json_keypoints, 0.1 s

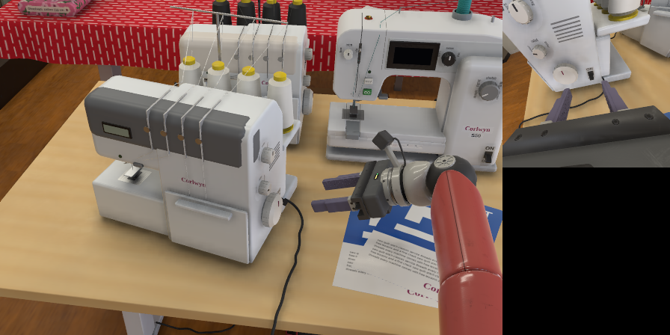R 548 -209 847, 78 46 -42, 51 -86 1, 57. Camera -8 346 1480, 66 -47 -59, -59 -81 -2
{"arm": {"points": [454.2, -264.4, 897.5, 528.5, -176.0, 847.1, 567.6, -241.7, 847.6]}}

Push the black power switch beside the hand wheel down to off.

{"arm": {"points": [433.7, -269.1, 910.7, 499.1, -166.4, 859.9, 555.2, -260.3, 860.2]}}
